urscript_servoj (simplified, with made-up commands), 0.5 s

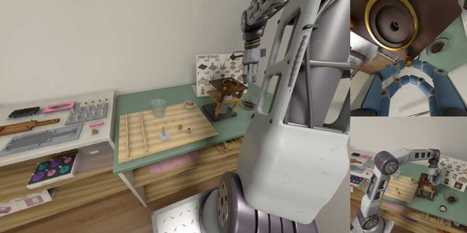R joints 33 26 85 -19 76 22, 732 -375 1047, -25 -21 -95, 64 -77 0, 11, tips 18 -13 146, 18 14 147, -18 6 144, -18 -5 143. Torso joints 336. Head -18 43. Camera 315 164 1313, 70 -23 -68, -31 -95 0
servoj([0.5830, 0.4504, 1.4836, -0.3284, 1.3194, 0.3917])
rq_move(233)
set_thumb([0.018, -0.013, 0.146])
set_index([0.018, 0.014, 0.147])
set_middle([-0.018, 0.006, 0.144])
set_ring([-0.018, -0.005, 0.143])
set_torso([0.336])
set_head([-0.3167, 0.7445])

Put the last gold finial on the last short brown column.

servoj([0.5830, 0.4609, 1.5094, -0.3314, 1.2852, 0.4037])
rq_move(255)
set_thumb([0.018, 0.001, 0.140])
set_index([0.018, -0.006, 0.137])
set_middle([-0.018, -0.005, 0.137])
set_ring([-0.018, 0.006, 0.138])
set_head([-0.3194, 0.7440])
